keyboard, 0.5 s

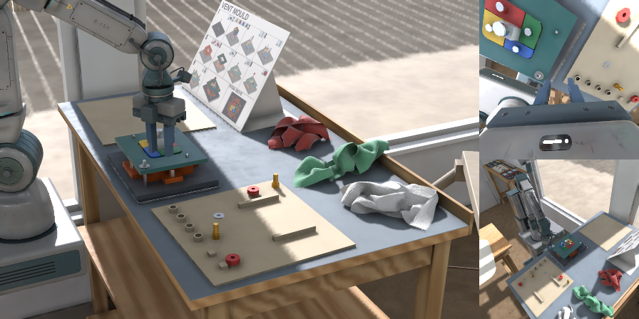R -175 696 1527, 0 100 0, 85 0 -53, 34. Base. Camera 1674, 0 43 90, 100 0 0

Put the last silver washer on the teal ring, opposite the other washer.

> d93 f43 s64 e9
